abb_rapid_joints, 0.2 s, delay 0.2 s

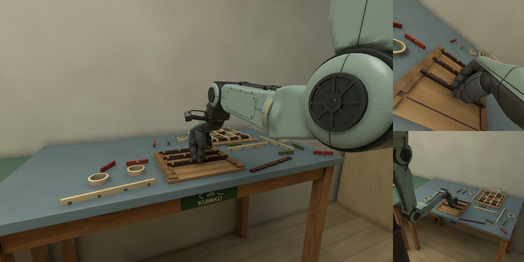R joints -9 -6 101 1 -55 -1, 545 99 34, 6 2 -100, 98 17 6, 4, tips 19 44 149, 31 67 150, 8 68 150, -13 50 71. Torso joints 776. Base. Camera -103 214 278, 96 -16 -22, -16 -99 0
MoveAbsJ [-9.3,-5.9,101.2,1.0,-54.8,-0.7], vmax, fine, tool0;
g_MoveTo 4.4;
Set_thumb [18.5,44.1,149.0];
Set_index [31.1,66.9,150.3];
Set_middle [8.0,68.3,149.6];
Set_ring [-13.5,50.3,70.8];
Set_torso [776.1];
Set_base [0.0,0.0,0.0];

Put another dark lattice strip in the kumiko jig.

MoveAbsJ [-9.2,-5.9,101.0,1.1,-54.5,-0.7], vmax, fine, tool0;
g_MoveTo 4.9;
Set_thumb [18.5,43.0,149.0];
Set_index [31.1,67.9,150.3];
Set_middle [8.0,69.3,149.6];
Set_ring [-13.5,50.4,70.7];
